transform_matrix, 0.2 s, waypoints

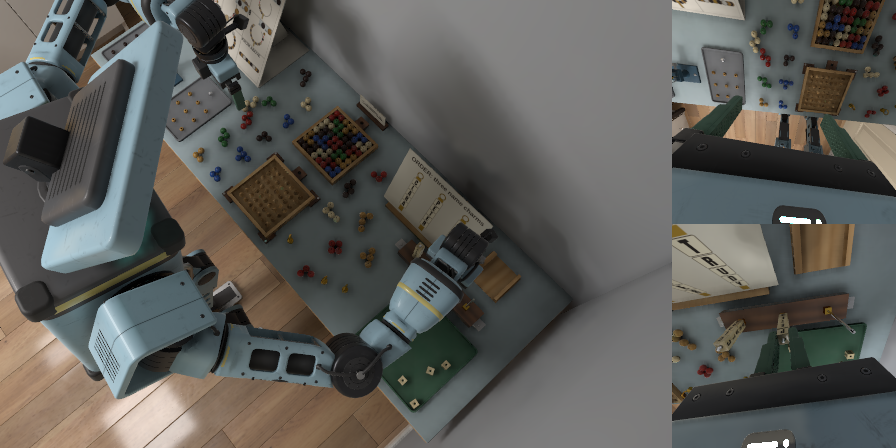R 561 -408 115, 0 0 -100, 19 -98 1, 15. L 382 193 292, 0 0 -100, 0 -100 0, 110. Base. Camera 215 -527 1310, 17 29 -94, 82 -57 -3
right matrix: 0.982 0.189 0.003 0.561 0.189 -0.982 -0.005 -0.408 0.002 0.005 -1.000 0.115; gripper: 0.015
left matrix: 1.000 0.001 0.000 0.382 0.001 -1.000 0.000 0.193 0.000 0.000 -1.000 0.292; gripper: 0.110
base: 0.000 0.000 0.000

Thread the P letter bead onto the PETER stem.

right matrix: 0.982 0.189 -0.001 0.561 0.189 -0.982 0.003 -0.409 0.000 -0.003 -1.000 0.115; gripper: 0.020
left matrix: 1.000 0.001 0.000 0.381 0.001 -1.000 0.000 0.193 0.000 0.000 -1.000 0.292
base: 0.000 0.000 -0.001
